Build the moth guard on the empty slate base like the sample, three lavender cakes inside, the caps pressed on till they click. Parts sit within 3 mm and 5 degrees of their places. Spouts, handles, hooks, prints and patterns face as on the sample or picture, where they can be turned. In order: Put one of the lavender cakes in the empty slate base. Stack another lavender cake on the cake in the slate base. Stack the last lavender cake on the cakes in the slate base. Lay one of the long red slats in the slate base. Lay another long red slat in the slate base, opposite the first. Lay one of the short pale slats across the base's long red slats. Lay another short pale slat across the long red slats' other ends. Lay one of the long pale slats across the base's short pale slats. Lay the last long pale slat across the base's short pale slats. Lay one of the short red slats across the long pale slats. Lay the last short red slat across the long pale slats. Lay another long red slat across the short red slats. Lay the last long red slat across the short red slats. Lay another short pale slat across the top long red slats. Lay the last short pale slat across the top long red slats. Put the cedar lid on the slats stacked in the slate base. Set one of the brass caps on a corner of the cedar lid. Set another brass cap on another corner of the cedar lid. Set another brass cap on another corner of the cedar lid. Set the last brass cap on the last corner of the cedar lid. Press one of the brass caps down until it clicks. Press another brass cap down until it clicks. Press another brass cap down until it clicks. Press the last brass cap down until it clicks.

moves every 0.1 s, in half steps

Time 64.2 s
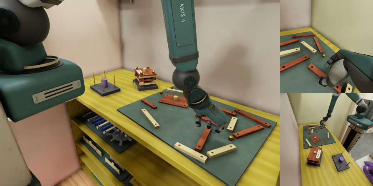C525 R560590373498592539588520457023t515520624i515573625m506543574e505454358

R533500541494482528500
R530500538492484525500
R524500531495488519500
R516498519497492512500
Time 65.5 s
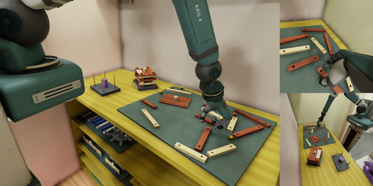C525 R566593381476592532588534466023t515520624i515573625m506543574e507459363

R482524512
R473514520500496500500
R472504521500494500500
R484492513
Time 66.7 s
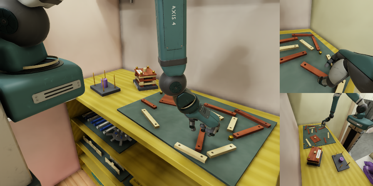C525 R553590365510593536589508456023t515520624i515573625m506543574e504453356

R474506451501512477500
R482504465500508485500
R489502479499506491500
R495502490
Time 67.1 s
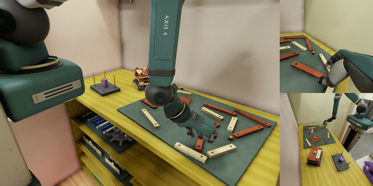C525 R550591359521591536587499451023t515520624i515573625m506543574e506456351

R500502496501502498500
hold
hold
hold
R498510499
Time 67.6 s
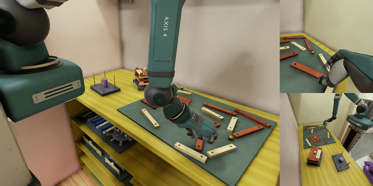C525 R550591358522591536587499450023t515520624i515573625m506543574e507457351

R496522499
R498530499
R496532500t500504500i500496500
R490522503
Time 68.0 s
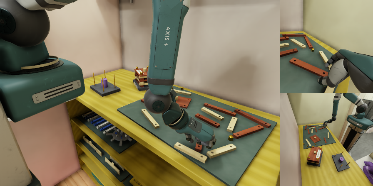C525 R549597358522591536587499450023t515521624i515573625m506543574e510462351

R489510502t500504500
R493502502t500504500i500496500
hold
Rt500503500i500497500
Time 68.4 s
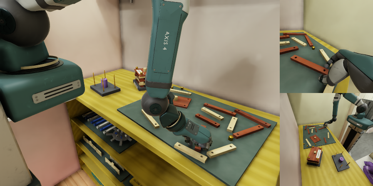C525 R548598359522591536587499450015t515526624i515568625m506543574e510464351

Rt500503500i500496500
Rt500503500
Rt500504500i500496500
Rt500504500i500496500
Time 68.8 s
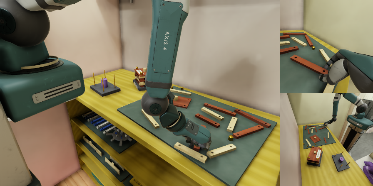C525 R548598359522591536587499450010t516529624i516565625m506543574e510464351

Rt500504500i500496500
Rt500504500i500496500
Rt500501499i500498499
Rt500505498i501495498m500500498
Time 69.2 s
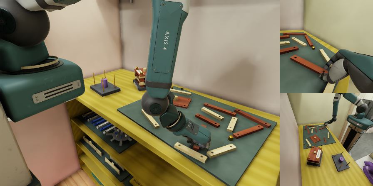C525 R548598359522591536587499450007t516531624i516563625m506543574e510464351

Rt500507498i501492498m500500497
R498496499i501493498
R498484499m500500497
R500468500t501508498i501493498m500500497
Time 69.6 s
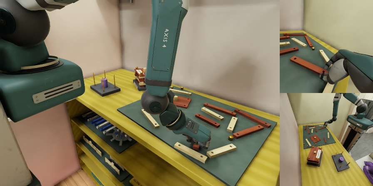C525 R547596359522591536587499450006t515531624i516561625m506543570e510462351

R499452502m500500497
R499444502t501509498m500500497
R500454500t501506499i500496499m500500497
R500470500t501503499i500498499m500500497
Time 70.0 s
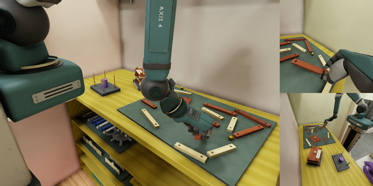C525 R547586358522591536587499450006t515532624i516562625m506544567e504452351

R502486501m500501499
Rm500500501
Rt500504499
hold
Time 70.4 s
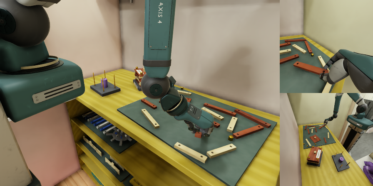C525 R548585359522591536587499450007t516531624i516562625m506544567e503451351

R499500502500498500500
R501508509
R502516516500496500500
R505528521500494500500
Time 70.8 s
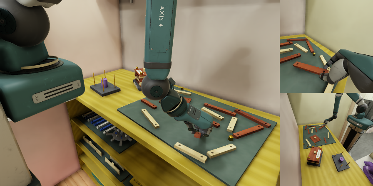C525 R548587361521591536588499452007t515532624i516562625m506544567e504452352

R503536519
R500542511
R497542501
R497534497
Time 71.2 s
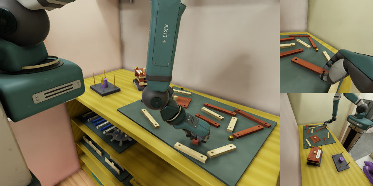C525 R548595363520591537589499454007t515532624i516562625m506544567e509460354

R499524497
hold
hold
hold
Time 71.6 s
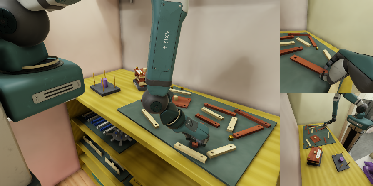C525 R548598362520591537588499453007t515532624i516562625m506544567e510463354

Rt500502500i500498500
Rt500501500i500500501
Rt500498500i500502500
Rt500495500i500504500
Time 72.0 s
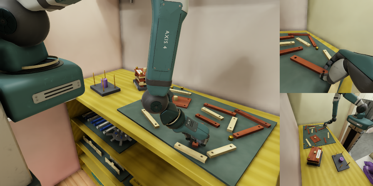C525 R548598362520591537588499453008t515531624i516564625m506544567e510463354

Rt500489500i500509499m500500502
Rm500499503
Ri500506500m500500505
Rm500500505
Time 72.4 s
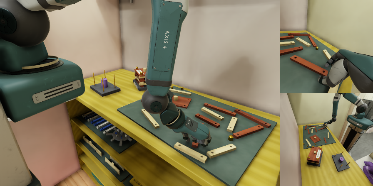C525 R548598362520591537588499453022t515521624i515573625m506543571e510463354

hold
hold
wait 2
R500496500m500500501
R500488500
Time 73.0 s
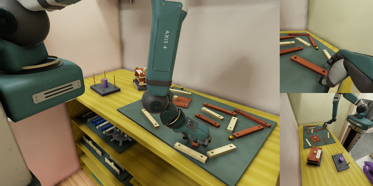C525 R548597362520591537588499453023t515520624i516573625m506543574e510463354

R500476500
R500468500
R500470500
R500482500
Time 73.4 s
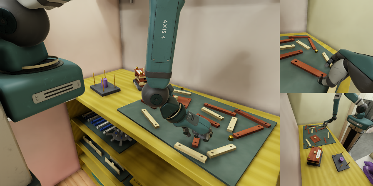C525 R548592362520591537588499453023t515520624i516573625m506543574e507458353

R499492502
R499498502
hold
hold
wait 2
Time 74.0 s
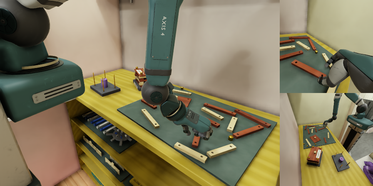C525 R548591362520591537588499453023t515520624i516573625m506543574e507457354

R500508500
R502518501
R502528501
R500530500t500505500i500496500
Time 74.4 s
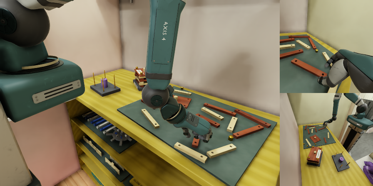C525 R548594363520591537589499453023t515520624i516573625m506543574e509460354

R498524499
R496514500i500496500
Rt500504500i500496500
Rt500504500i500496500
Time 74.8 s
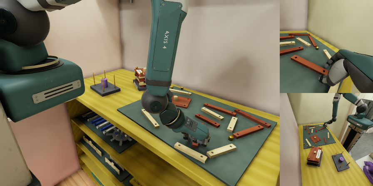C525 R547598363520591537589499454016t515525624i516569625m506543574e510463354

Ri500496500
Rt500504500i500496500
Rt500504500i500496500
Rt500504500i500496500
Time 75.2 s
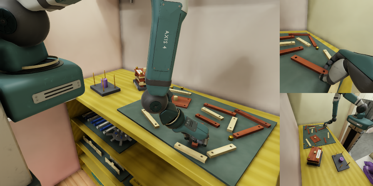C525 R547598363520591537589499453010t515529624i516565625m506543574e510463354

Rt500504500i500495500
Rt500499500i499500500
Rt500503499i500496499m500500499
Rt500507498i501493498m500500497
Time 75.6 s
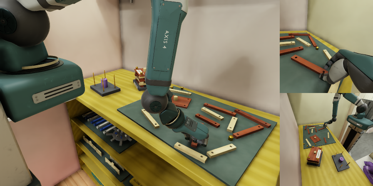C525 R547598363520591537589499453007t515531624i515562625m506543574e510463354

Rt500509498i501492498
R500488500t500509498i501492498m500500497
R500470500m500500497
R500452500i501492498m500500497
